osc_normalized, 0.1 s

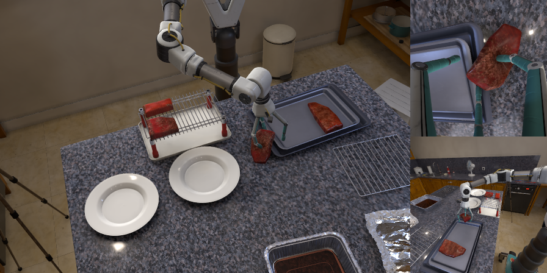R 624 50 29, 7 16 -98, -44 -88 -17, 95, tips 0 -54 200, 47 25 198, -47 27 199. Base. Camera 1710 -300 1258, -68 6 -73, 16 98 -7

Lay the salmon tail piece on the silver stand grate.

[-0.001, 0.004, -0.014, 0.024, 0.026, -0.014, -0.12, 0.000, 0.000, 0.000, 0.003, 0.006, 0.001, -0.004, 0.006, 0.000, 0.000, 0.000, 0.000]
